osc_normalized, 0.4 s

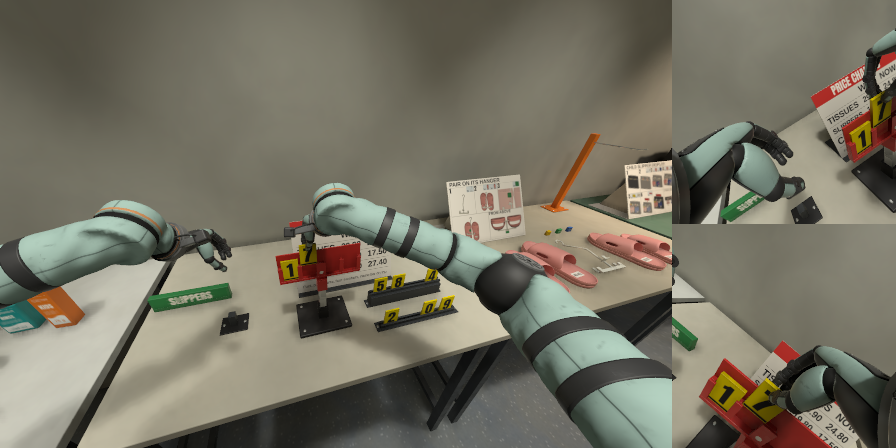R 567 74 290, 10 19 -98, 96 25 15, 0, tips 13 33 105, 20 46 105, 6 45 106. L 492 249 302, 15 -31 -94, -97 -25 -7, 26, tips 13 -20 105, 20 -59 105, 5 -58 105. Base. Camera 113 2 627, 86 0 -52, 0 -100 0

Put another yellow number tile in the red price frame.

[0.040, 0.013, -0.021, 0.000, 0.000, 0.000, 1.00, 0.000, 0.000, 0.000, 0.000, 0.000, 0.000, 0.000, 0.000, 0.000, -0.001, -0.003, 0.001, 0.000, 0.000, 0.000, 0.36, 0.000, 0.000, 0.000, 0.000, 0.000, 0.000, 0.000, 0.000, 0.000, 0.000, 0.000, 0.000]
